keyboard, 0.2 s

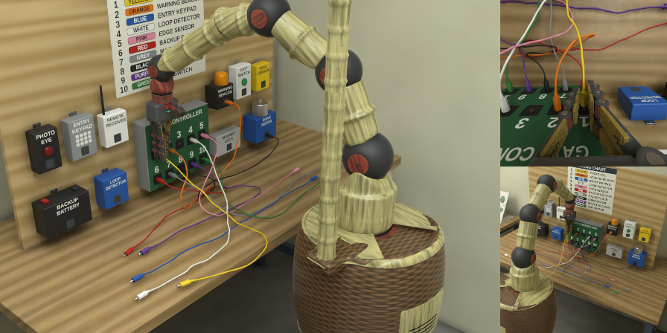R -274 795 1757, -5 100 4, -64 0 -77, 12. Base. Camera 1733, 0 43 90, 100 0 0

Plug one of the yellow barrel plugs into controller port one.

> a2 r1 w3 x12
